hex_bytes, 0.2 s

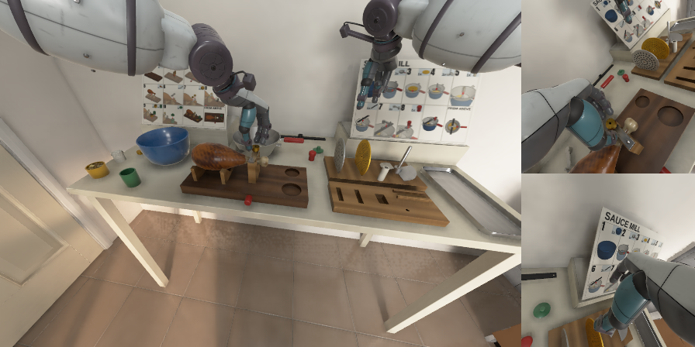R 368 152 624, 1 100 -1, 77 0 64, 59, tips 21 4 153, 21 112 155, 9 54 93. L -18 239 488, 1 100 -1, -56 0 -83, 35, tips 22 -30 153, 34 -85 154, 9 -85 154. Base. Head 0 37. Camera 394, 0 60 80, 100 0 0

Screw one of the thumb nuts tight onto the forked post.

80080080080080080081E8008008008008008008008008008047F68058027F74EDB5F800800800800800800800800800800800800800800
